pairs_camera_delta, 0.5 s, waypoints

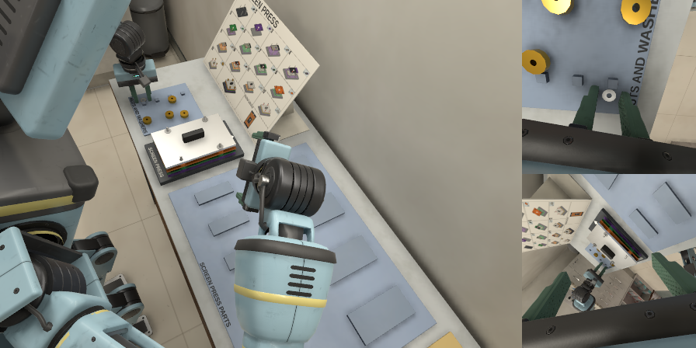R -21 -14 643, -30 -16 94, -26 96 8, 110. L -371 -240 1038, -10 54 84, -94 23 -26, 28. Base. Camera 1631, 10 -54 -83

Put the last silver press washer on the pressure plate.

R: position x=+0 y=+0 z=+0 rotation rx=-0.1 ry=+0.3 rz=-0.2 | L: position x=+0 y=+1 z=+2 grip=-8 | base forward=+0 left=+0 turn_left=+0.0
